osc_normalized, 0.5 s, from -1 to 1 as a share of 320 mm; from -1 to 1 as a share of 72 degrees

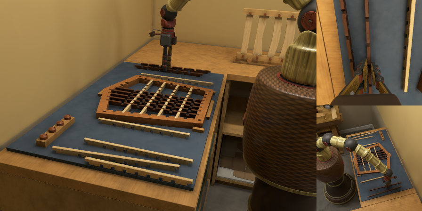R 647 -405 38, 0 0 -100, -7 100 0, 9. Base. Camera 181 1062 537, 29 -86 -42, -94 -34 4

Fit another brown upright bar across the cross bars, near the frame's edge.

[-0.011, 0.029, 0.146, 0.001, 0.000, 0.090, 1.00, 0.000, 0.000, 0.000]
